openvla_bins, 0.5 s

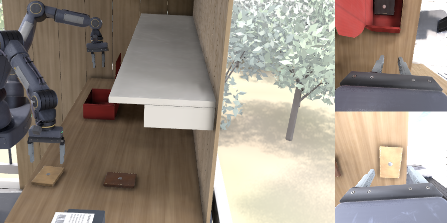R -436 173 1537, -5 95 30, -100 -4 -3, 96. L -375 -253 2317, 5 99 15, -100 5 3, 40. Base. Camera 836, 5 -92 -38

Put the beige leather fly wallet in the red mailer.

126 170 143 127 151 138 223 128 128 128 128 128 128 92 128 128 128
